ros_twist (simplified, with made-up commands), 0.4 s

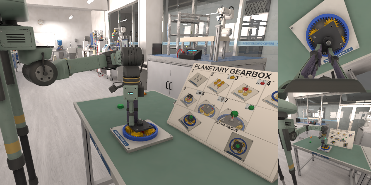R 518 -282 61, 0 0 -100, -52 -85 0, 18. Base. Camera 233 -858 354, 47 84 -27, 87 -49 0

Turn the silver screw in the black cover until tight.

twist: {linear: {x: -0.001, y: 0.013, z: 0.000}, angular: {x: 0.00, y: 0.00, z: 2.12}}
gripper: {position: 0.018}
cmd_vel: {linear: {x: 0.000, y: 0.000}, angular: {z: 0.000}}
